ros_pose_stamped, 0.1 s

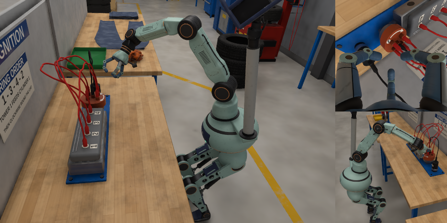R 576 -170 213, 54 45 -71, 55 46 70, 45, tips 0 -30 133, 26 15 132, -26 16 132. Base. Camera 514 1176 834, -17 -82 -54, -98 16 6
pose: {position: {x: 0.5756, y: -0.1699, z: 0.2129}, orientation: {x: 0.392, y: 0.838, z: 0.343, w: 0.160}}
gripper: {position: 0.0449}
thumb: {thumb_x: 0.0000, thumb_y: -0.0303, thumb_z: 0.1326}
index: {index_x: 0.0265, index_y: 0.0152, index_z: 0.1322}
middle: {middle_x: -0.0264, middle_y: 0.0155, middle_z: 0.1324}
base: {forward: 0.0000, left: 0.0000, turn_left: 0.000}

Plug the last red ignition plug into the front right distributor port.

pose: {position: {x: 0.5438, y: -0.1967, z: 0.2328}, orientation: {x: 0.391, y: 0.839, z: 0.343, w: 0.158}}
gripper: {position: 0.0452}
thumb: {thumb_x: 0.0000, thumb_y: -0.0301, thumb_z: 0.1326}
index: {index_x: 0.0265, index_y: 0.0153, index_z: 0.1321}
middle: {middle_x: -0.0262, middle_y: 0.0155, middle_z: 0.1325}
base: {forward: 0.0002, left: 0.0000, turn_left: 0.000}
